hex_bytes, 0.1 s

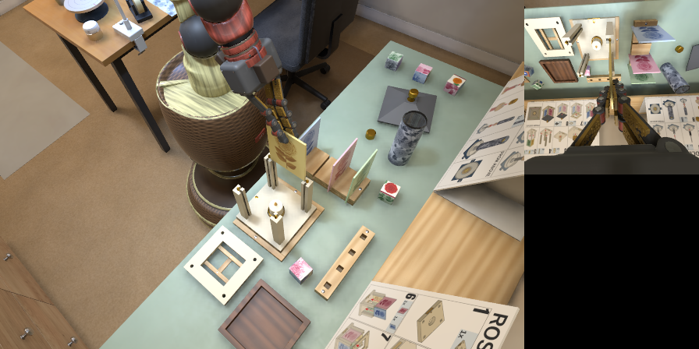R -6 551 422, 33 90 -29, 66 0 75, 3. Camera 848, -8 86 51, 100 9 0

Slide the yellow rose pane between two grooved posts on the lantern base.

81180481E800800800FF1
